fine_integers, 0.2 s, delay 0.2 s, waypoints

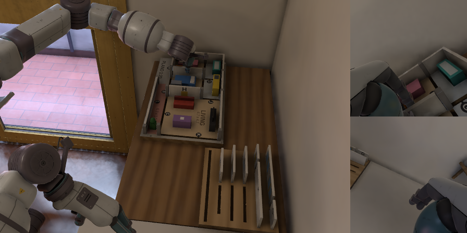R 651 -74 250, 0 -1 -100, 100 -5 0, 119, tips 21 -14 152, 30 130 154, 6 130 155. L 570 852 64, -5 16 -99, 21 -96 -16, 3, tips 22 -46 153, 30 -68 155, 6 -70 154. Base. Camera 947 -425 1042, -23 68 -70, 95 33 0
65112,-7428,24987,22735,21575,-12,11900,2129,-1355,15192,2994,12959,15360,574,13027,15451,56973,85235,6395,-29636,-3181,462,253,2201,-4606,15269,3033,-6848,15462,554,-6951,15394,0,0,0

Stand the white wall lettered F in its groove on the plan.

65139,-7387,25018,22676,21619,-59,11900,2125,-1353,15192,2996,12954,15362,572,13023,15453,56972,85234,6295,-29625,-3184,402,469,2201,-4500,15269,3020,-6950,15459,532,-7009,15392,-13,46,2
